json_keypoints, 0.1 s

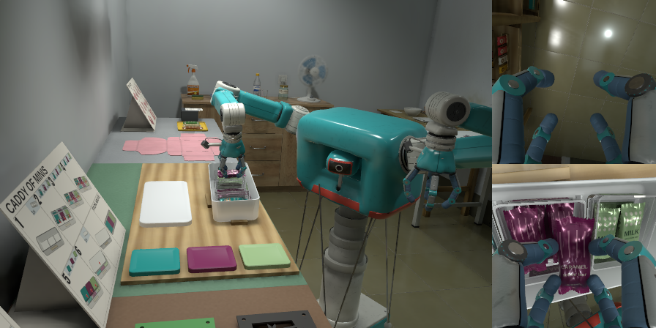R 448 -178 895, -19 -22 -96, -95 -20 24, 45, tips 0 -30 123, 29 0 122, 0 29 123, -29 0 123. L 335 444 989, 0 0 -100, -85 -52 0, 57, tips 0 35 123, 35 0 123, 0 -35 123, -35 0 123. Base. Camera 1209 865 1323, -59 -75 -30, -80 60 5
{"right": {"points": [470.8, -151.6, 1009.9, 479.1, -171.9, 887.5, 416.8, -184.7, 902.9], "thumb": [0.0, -29.6, 122.7], "index": [28.5, 0.0, 122.3], "middle": [0.0, 29.3, 122.8], "ring": [-29.5, 0.0, 122.6]}, "left": {"points": [335.6, 443.9, 1109.5, 302.4, 423.8, 989.6, 367.7, 463.8, 989.3], "thumb": [0.0, 34.9, 123.1], "index": [35.0, 0.0, 123.0], "middle": [0.0, -35.1, 122.9], "ring": [-35.3, 0.0, 123.4]}, "base": [0.0, 0.0, 0.000]}

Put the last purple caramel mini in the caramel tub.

{"right": {"points": [474.3, -143.6, 995.4, 475.6, -164.3, 874.5, 428.0, -177.3, 887.0], "thumb": [0.0, -21.9, 120.5], "index": [17.7, 0.0, 119.0], "middle": [0.0, 18.5, 119.5], "ring": [-18.8, 0.0, 119.5]}, "left": {"points": [335.5, 443.4, 1109.5, 302.3, 423.3, 989.7, 367.5, 463.2, 989.3], "thumb": [0.0, 34.4, 123.1], "index": [35.1, 0.0, 123.0], "middle": [0.0, -35.5, 123.7], "ring": [-34.9, 0.0, 123.3]}}
